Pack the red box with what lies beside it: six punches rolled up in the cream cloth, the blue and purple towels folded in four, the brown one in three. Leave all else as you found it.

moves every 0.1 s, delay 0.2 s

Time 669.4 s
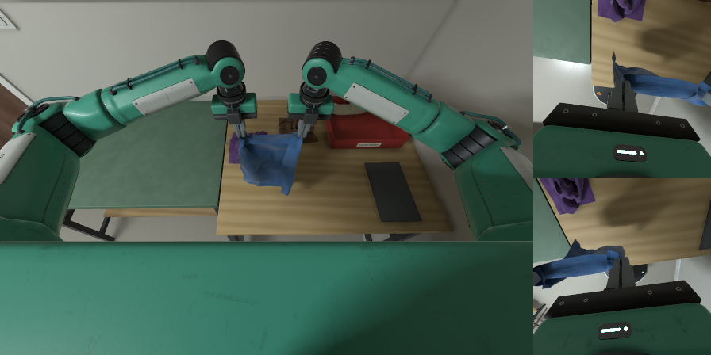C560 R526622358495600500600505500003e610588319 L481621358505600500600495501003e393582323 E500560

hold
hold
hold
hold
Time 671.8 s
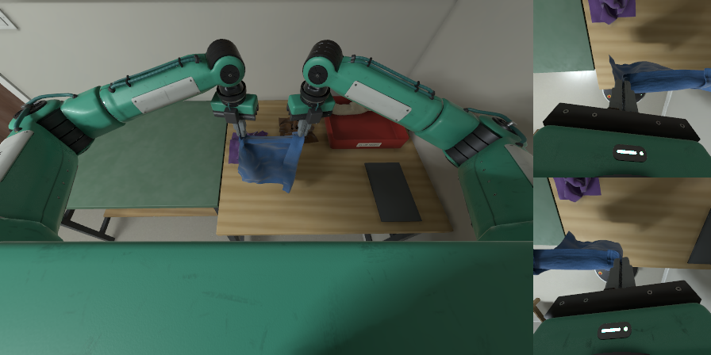C560 R526622358495600500597505526003e611586320 L481621358506600500597495476003e393580323 E500560

R500499499502467500500 L500499498502533500500
R500499498502465500500 L500499499502535500500
R501499498502464500500 L500499499502536500500
R501499499502462500500 L499499499502538500500e500492502
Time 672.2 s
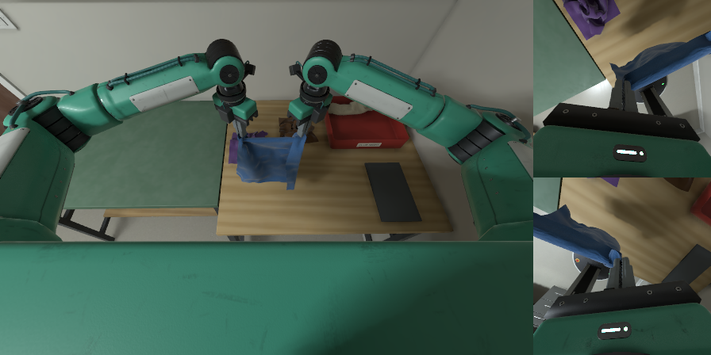C560 R526622358495600500575504566003e612584320 L482621358506600501576496435003e392578323 E500560

R500499499502461499500 L499499499502539501500
R500499499502460499500e501490503 L499499499503540501500
R501499499502459499500 L499499499503541500500
R502499499502460499500 L499499499502540500500
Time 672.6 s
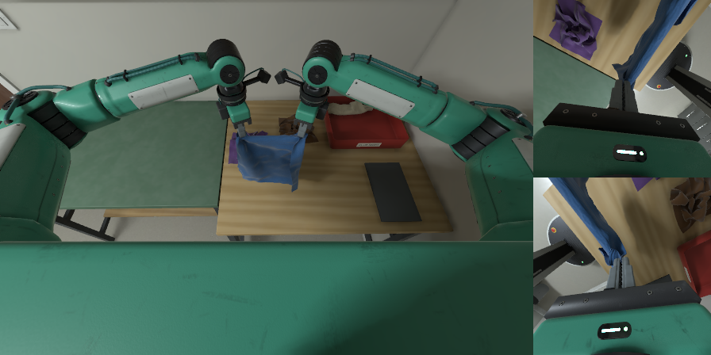C560 R525622358495600500527501596003e612582320 L482621358505600500530499405003e392576324 E500560

R501499499502460499500 L499499499502540501500
R501499499502460500500 L499499499502540501500
R501499499502460500500 L498499499502540500500e499493501
R501499499502462499500 L498499499502539500500
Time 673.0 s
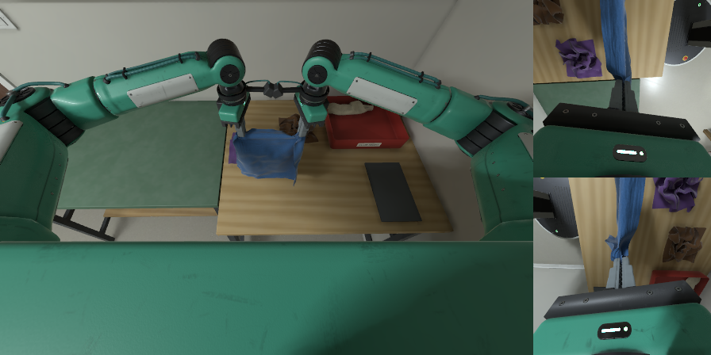C560 R525622358495600500476499597003e613579321 L482620358506600501478502402003e392574324 E500560

R501499498502463499500 L498499499503537500500
R501499498502464499500 L499500499503536501500
R501499499502466499500 L499499499502534501500
R500499499502468500500 L500499499502532500500
